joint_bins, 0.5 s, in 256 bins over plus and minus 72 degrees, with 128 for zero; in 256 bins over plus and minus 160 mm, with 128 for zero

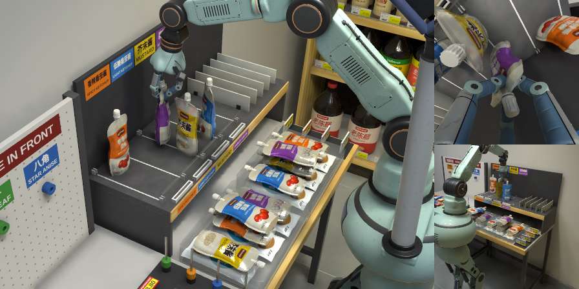R joints -5 37 66 3 62 -18, 644 73 342, 16 7 -98, 91 37 17, 2, tips 0 -9 147, 6 6 147, -8 6 146. Torso joints 305. Base. Camera -100 1261 1214, 34 -72 -60, -89 -46 4

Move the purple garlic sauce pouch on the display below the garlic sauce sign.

144 135 115 127 134 139 0 128 128 128 128 128 128 128 128 128 128 128 128 128
